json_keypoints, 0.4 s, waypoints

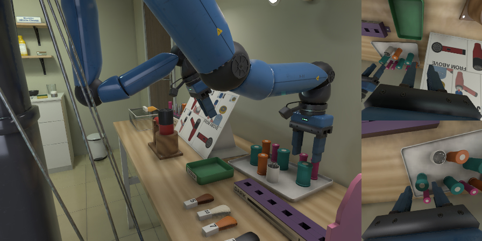R 619 -139 102, 0 1 -100, -9 100 1, 51. L 445 119 192, 42 -11 -90, 12 99 -7, 30. Base. Camera 65 -568 377, 35 90 -26, 93 -37 -3
{"right": {"points": [619.8, -140.1, 222.2, 622.5, -174.7, 101.9, 616.1, -104.0, 102.4]}, "left": {"points": [394.7, 132.3, 300.5, 447.9, 143.5, 190.6, 442.1, 93.7, 194.2]}, "base": [0.0, 0.0, 0.000]}

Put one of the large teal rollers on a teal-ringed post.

{"right": {"points": [622.4, -137.8, 195.5, 625.4, -174.1, 75.8, 618.9, -103.5, 75.3]}, "left": {"points": [394.0, 132.4, 300.7, 447.2, 143.6, 190.9, 441.4, 93.8, 194.5]}, "base": [-0.1, 0.0, 0.000]}
